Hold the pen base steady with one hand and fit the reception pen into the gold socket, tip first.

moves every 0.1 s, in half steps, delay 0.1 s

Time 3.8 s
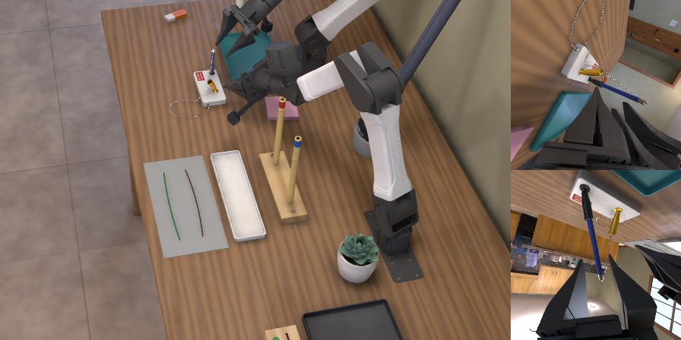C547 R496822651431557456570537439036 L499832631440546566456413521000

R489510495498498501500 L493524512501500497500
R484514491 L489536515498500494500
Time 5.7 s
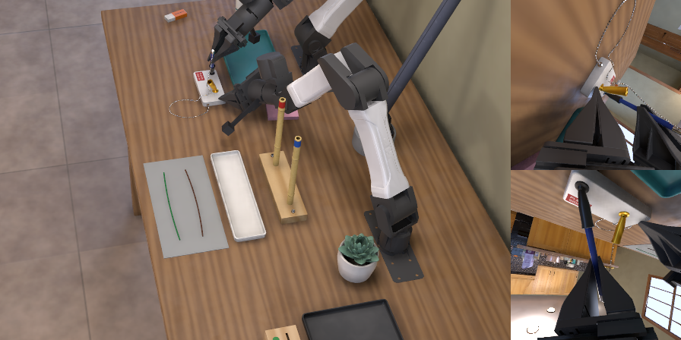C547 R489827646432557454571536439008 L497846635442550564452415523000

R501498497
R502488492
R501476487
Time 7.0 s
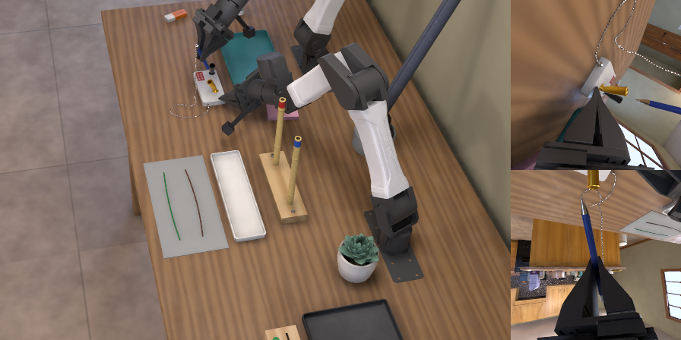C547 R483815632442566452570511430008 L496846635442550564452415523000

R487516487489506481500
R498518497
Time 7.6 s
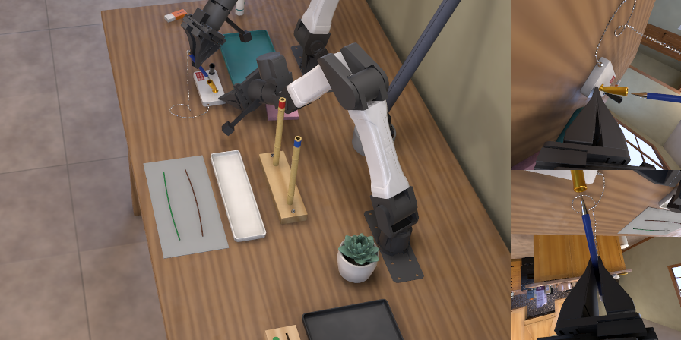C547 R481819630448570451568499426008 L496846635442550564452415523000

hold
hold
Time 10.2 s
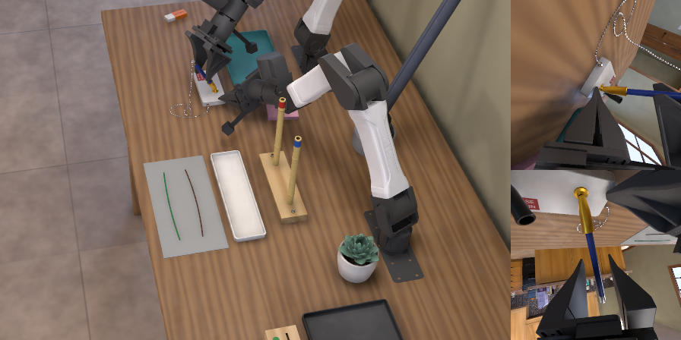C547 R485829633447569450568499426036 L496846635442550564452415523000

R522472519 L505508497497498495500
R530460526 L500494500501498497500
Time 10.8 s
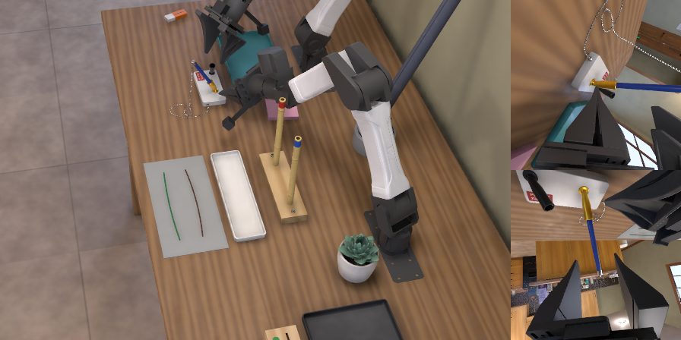C547 R492817640447569450568499427059 L497838634442549565453415522000

R522460521 L537448458501500497538
R512480511 L532462461
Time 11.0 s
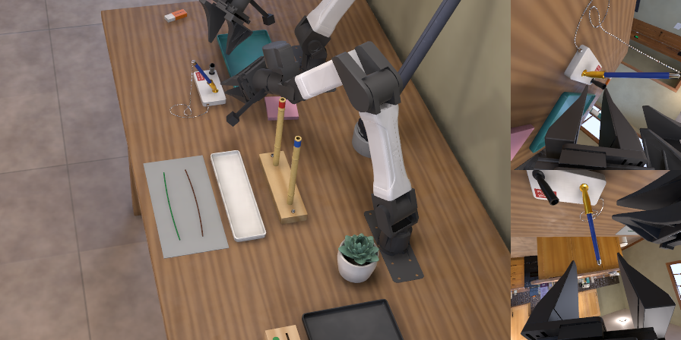C547 R495812643447569450568498426060 L500832630442549565453415522034

L525474473
hold
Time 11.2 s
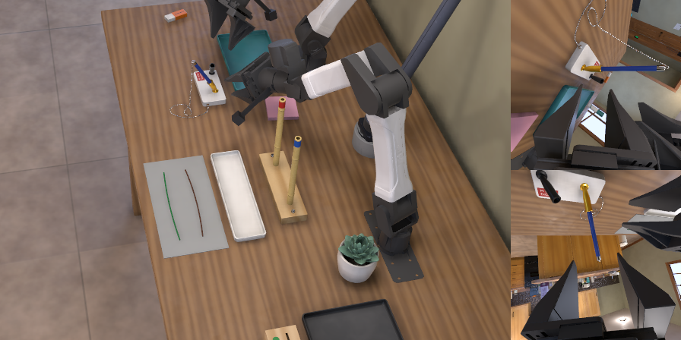C547 R496811644447569450568498426060 L503829627442549565452415522038

hold
hold
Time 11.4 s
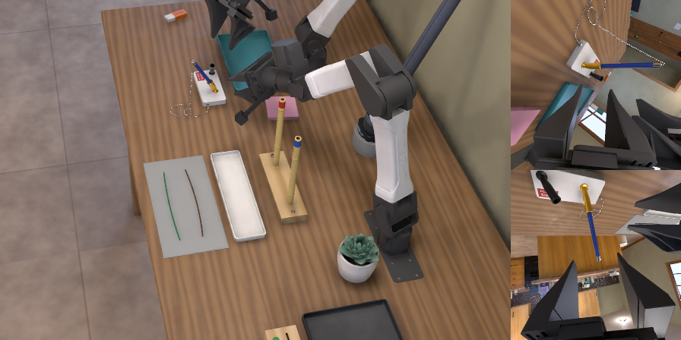C547 R496811644447569450567498426060 L504828626442549565452415522038

hold
hold
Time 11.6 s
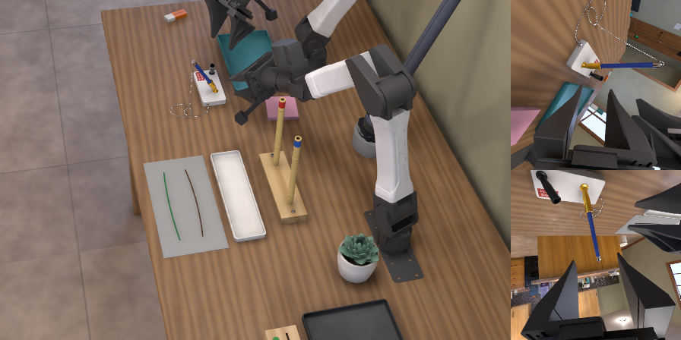C547 R496811644447569450567498426060 L504828626442549565452415522038

hold
hold
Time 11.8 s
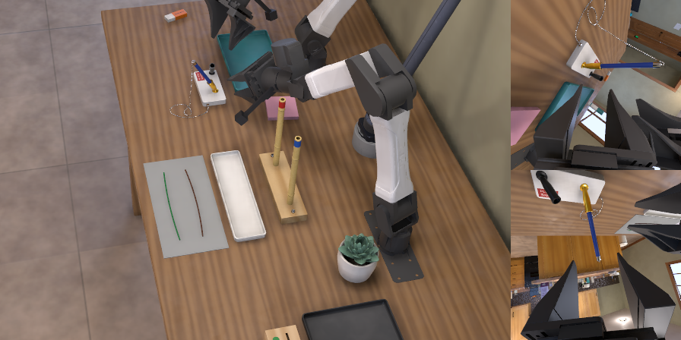C547 R496811644447569450567498426060 L504828626442549565452415522038

hold
hold
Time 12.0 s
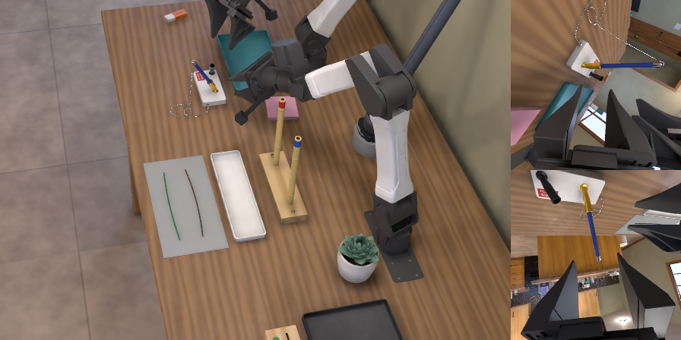C547 R496811644447569450567498426060 L504828626442549565452415522038

hold
hold
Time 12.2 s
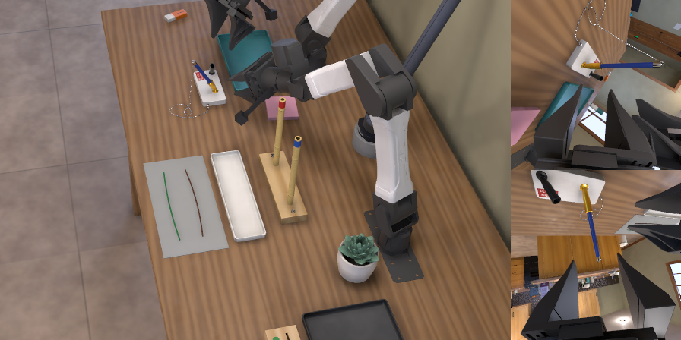C547 R496811644447569450567498426060 L504828626442549565452415522038

done
